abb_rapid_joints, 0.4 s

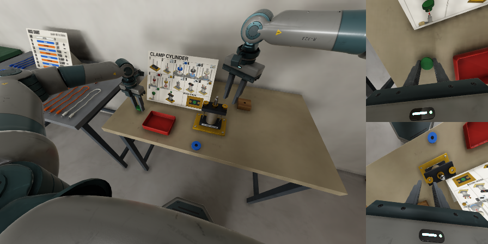R joints 108 23 -100 97 -74 85 106, 598 -64 217, 0 -1 -100, 56 83 -1, 36. L joints 82 61 -93 96 -95 81 -154, 595 437 25, -1 0 -100, -16 -99 1, 38. Torso joints 724. Base. Head 16 51. Camera 129 23 583, 60 17 -78, 27 -96 0
T_ROB_R: MoveAbsJ [108.0,22.7,-100.5,97.0,-74.0,85.0,106.2], vmax, fine, tool0;
T_ROB_R: g_MoveTo 35.5;
T_ROB_L: MoveAbsJ [82.0,61.3,-92.9,95.8,-94.6,80.7,-154.2], vmax, fine, tool0;
T_ROB_L: g_MoveTo 38.1;
Set_torso [723.9];
Set_base [0.0,0.0,0.0];
Set_head [15.6,51.1];

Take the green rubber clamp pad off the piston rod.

T_ROB_R: MoveAbsJ [106.3,21.0,-101.8,96.1,-75.6,82.8,111.6], vmax, fine, tool0;
T_ROB_L: MoveAbsJ [81.1,61.1,-93.1,95.6,-95.3,79.6,-154.2], vmax, fine, tool0;
T_ROB_L: g_MoveTo 28.4;
Set_base [-0.1,-0.2,0.0];
Set_head [15.6,51.0];
